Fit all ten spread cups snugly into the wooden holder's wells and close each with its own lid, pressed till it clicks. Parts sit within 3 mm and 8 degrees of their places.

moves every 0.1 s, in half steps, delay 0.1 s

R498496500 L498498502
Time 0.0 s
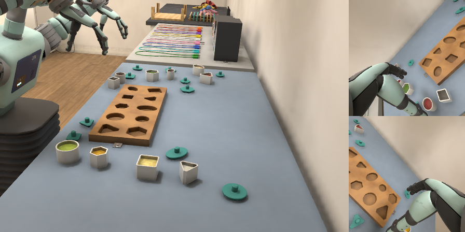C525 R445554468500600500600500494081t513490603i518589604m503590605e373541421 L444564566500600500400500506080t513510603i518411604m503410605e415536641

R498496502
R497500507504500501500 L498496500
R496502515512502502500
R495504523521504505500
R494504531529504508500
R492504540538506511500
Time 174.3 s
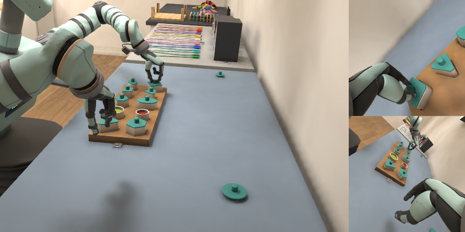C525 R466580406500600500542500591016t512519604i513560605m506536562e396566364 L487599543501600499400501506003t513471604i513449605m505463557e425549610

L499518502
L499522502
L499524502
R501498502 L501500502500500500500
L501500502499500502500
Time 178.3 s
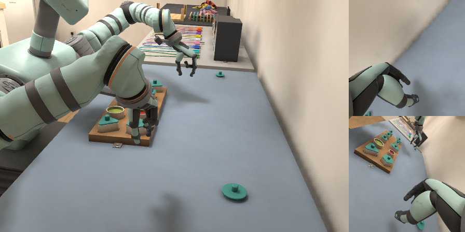C525 R490580398500600500546500589016t512519604i513560605m506536562e418566358 L516588534500600500401500510016t512481605i513440606m505464562e455546602

R516506502500506500500 L506498516500498500500
R533512502500512500500 L515498532500494500500
R559524502500516500500 L529496557500492500500
R584534502500522498500 L541496578500490500500
R596540503499524498500 L546498590500488500500
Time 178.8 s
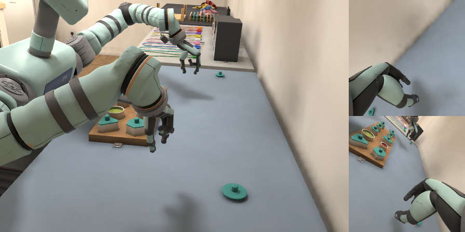C525 R500585398499600501554500584016t512519604i513560605m506536562e424569359 L521588543499600499400499506016t513481605i513440606m505464562e453548604

R596540503498524500500 L545498591500488498500
R596538503499524498500 L546498591500488498500
R597538501499524498500 L546496590502488499500
R597540501499526498500 L546496590502488499500
R590538502499526498500 L546496590500488498500
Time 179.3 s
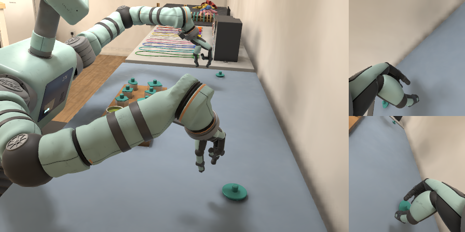C525 R530598398499600500573501568016t512519604i513560605m506536562e447579371 L536588571499600500400499493016t513481605i513440606m505464562e449552608

R569528503499520498500 L546496590500488498500
R545518501499514496500 L544496589502488499500e519498488
R521508499499508496500 L545498587502488499500
L545500585500488498500
L546518588500488498500
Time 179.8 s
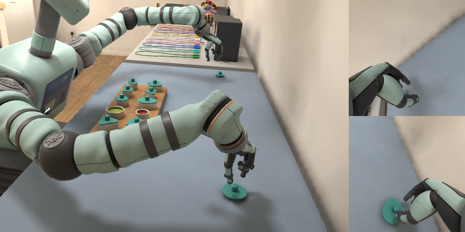C525 R542603398500600500580500559016t512519604i513560605m506536562e454581377 L548588593499600499401499483016t513481605i513440606m505464562e452553607

L546536588502488499500
L543550578502488499500
L536554564500488498500
L521542540
L506526516502496499500
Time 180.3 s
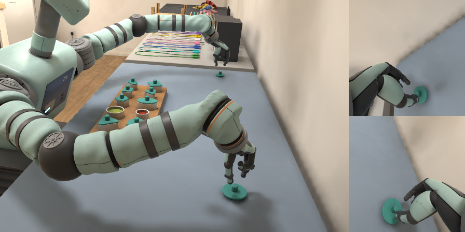C525 R542603398500600500580500559016t512519604i513560605m506536562e454581377 L560601615500600499404499473016t513481605i513440606m505464562e463560601

L500512502
hold
hold
hold
hold
hold
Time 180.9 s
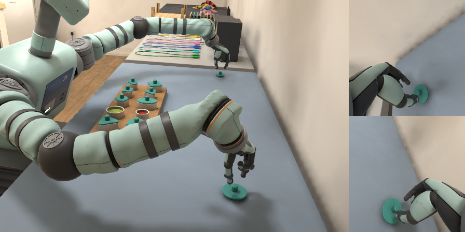C525 R542603398500600500580500559016t512519604i513560605m506536562e454581377 L560603616500600500404500472016t513481605i513440606m505464562e464561601

L497494495
R497496497 L496494493
hold
hold
hold
L500510502
